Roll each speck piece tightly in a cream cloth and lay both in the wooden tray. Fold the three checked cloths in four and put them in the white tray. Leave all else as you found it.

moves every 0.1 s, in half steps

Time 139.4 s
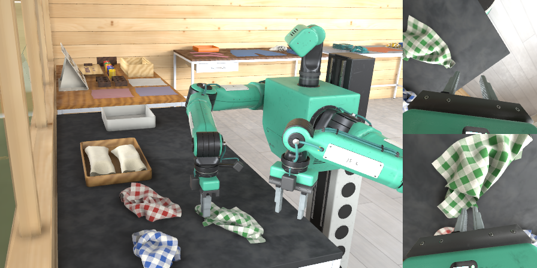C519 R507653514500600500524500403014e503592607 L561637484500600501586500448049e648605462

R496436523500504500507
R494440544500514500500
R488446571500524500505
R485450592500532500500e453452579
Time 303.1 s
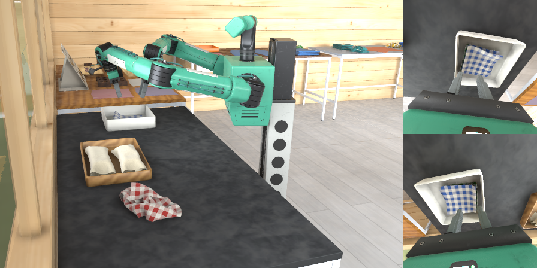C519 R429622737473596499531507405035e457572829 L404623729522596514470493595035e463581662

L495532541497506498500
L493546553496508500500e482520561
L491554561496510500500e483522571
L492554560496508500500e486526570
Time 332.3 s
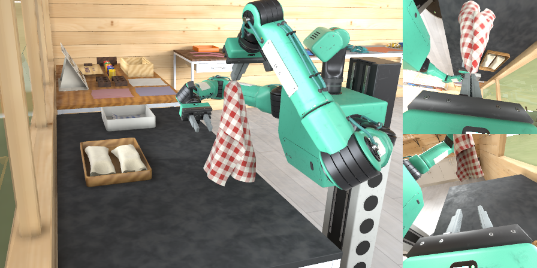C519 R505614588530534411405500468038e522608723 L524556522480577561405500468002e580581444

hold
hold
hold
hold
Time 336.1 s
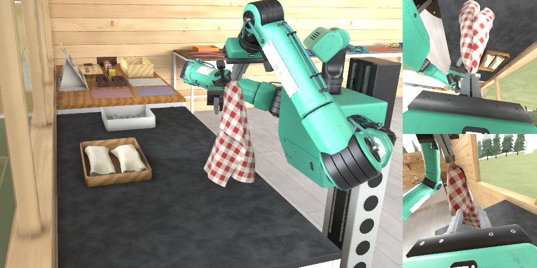C519 R519583538494518402400500506035e495582680 L524556522480577561405500468002e580581444

hold
hold
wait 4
R501498503
hold
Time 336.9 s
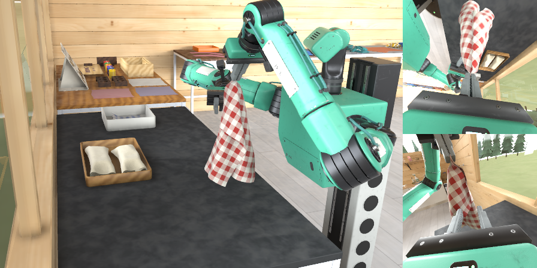C519 R519583538494518402400500506035e495582680 L524556522479577561405500468002e580581444

hold
hold
R502498497498502499500
R499496490496504500493
R494494483490506501500
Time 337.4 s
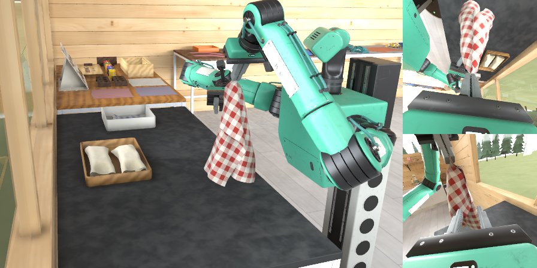C519 R518582537493516402400500507031e494584679 L524556522479577561405500468002e580581444

R489494475487508502494
R491492472487508502500
R493492471490506501500e484534463
R497494473493504501500e489518466
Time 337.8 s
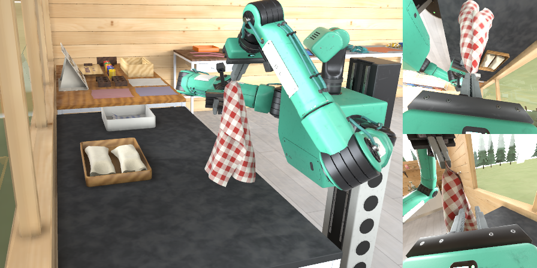C519 R516581531488508401401500512025e490592671 L524556522480577561405500468002e580581444

R496498475e492506473
R497500477e494506474
R497500480
R499498481
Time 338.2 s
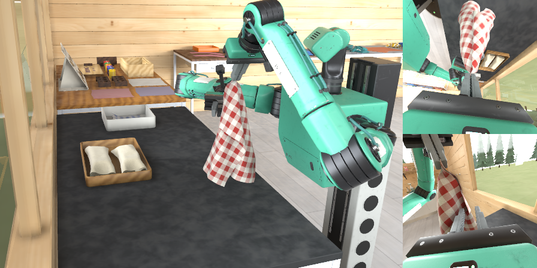C519 R515581526487507401401500513025e489593665 L524556522479577561405500468002e580581444

R499498481
R502500485
R501502489
R501500494
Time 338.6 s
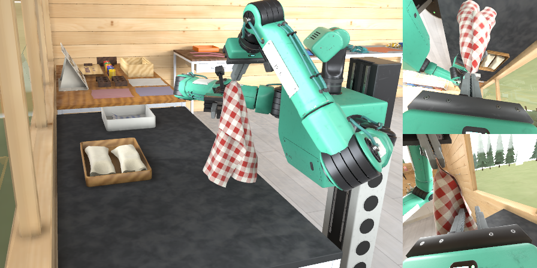C519 R515582522487507401401500513025e488594662 L524556522479577561405500468002e580581444

R502500497
hold
hold
hold
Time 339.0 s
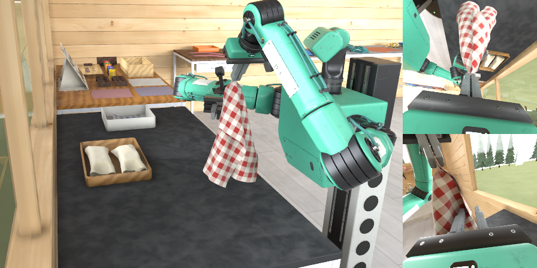C519 R515582521487507401401500513025e488594661 L524556522479577561405500468002e580581444

hold
hold
R502500501
R501500498500500500496
R502502497
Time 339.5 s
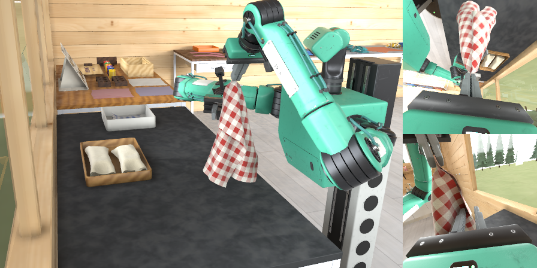C519 R514582521487507401401500513021e488594661 L524556522479577561405500468002e580581444

R502502497500500500493
R503502499
R503500499500500500495
R504498500
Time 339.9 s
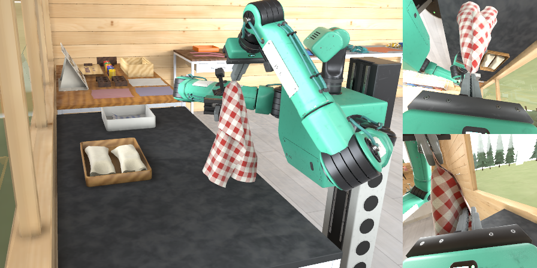C519 R515583520487507401401500513008e488595660 L524556522479577561405500468002e580581444

R504498500500500500497
hold
R503498502500500500506
R501498503500500500495
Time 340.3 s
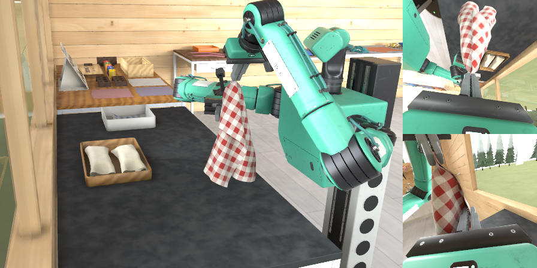C519 R515583520487507401401500513006e488595659 L524556522479577561405500468002e580581444

hold
R502498501
R503498502
hold
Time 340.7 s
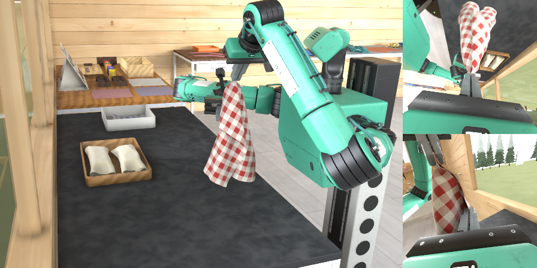C519 R515583520487507401401500513002e488595659 L524556522479577561405500468002e580581444

hold
hold
hold
hold
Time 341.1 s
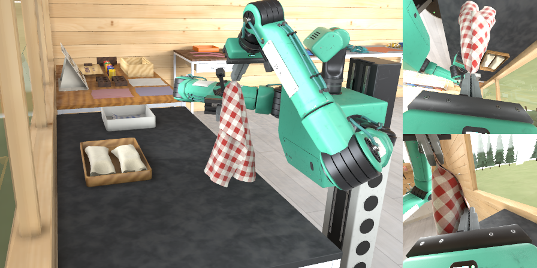C519 R515583520487507401401500513002e488595659 L524556522479577561405500468002e580581444

hold
hold
hold
hold
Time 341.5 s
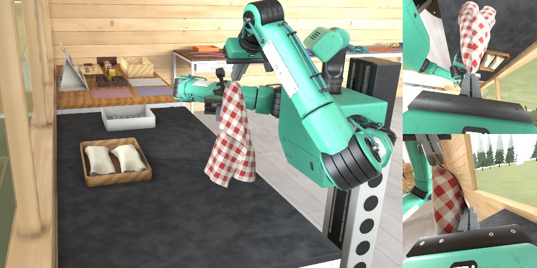C519 R515583520487507401401500513002e488595659 L524556522479577561405500468002e580581444

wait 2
R501498510501500498500 L503498502502500501500
R501496519505500496500 L502500501
R501490535512498491500e513448542 L503504499503500502500
R502486547518498485500e522422558 L503506499505500503500
